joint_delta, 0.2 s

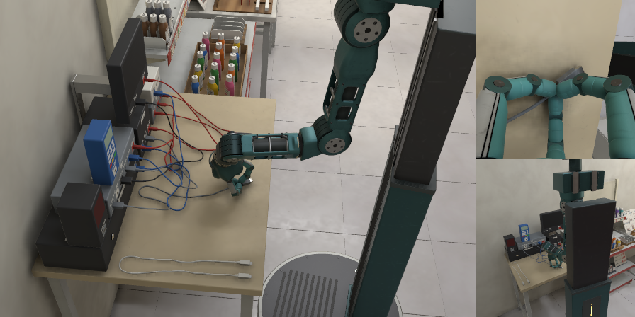R joints -20 -2 94 -32 -79 -147, 347 15 7, -29 -27 -92, -93 32 19, 2, tips 0 -8 137, 9 5 132, -9 5 136. Torso joints 789. Base. Camera 69 1140 1220, 18 -70 -69, -97 -26 1

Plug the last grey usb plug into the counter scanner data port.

R500499532502473483498t500507495i496498498m510494493 B500500500
